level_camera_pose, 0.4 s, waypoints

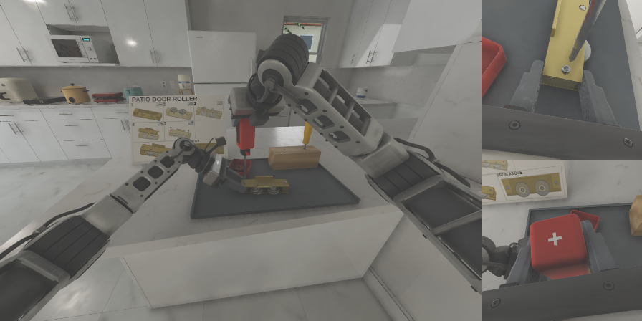R 9 111 438, -26 59 76, 95 1 31, 42. L 3 315 425, 82 58 1, 2 0 -100, 40. Base. Camera 349, 0 47 88, 100 0 0
R502528360474559576595501531042 L501579356582558501502500400040 B500500500

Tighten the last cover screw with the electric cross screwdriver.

R521525360478559577596501527032 L501579356582558502502500400029
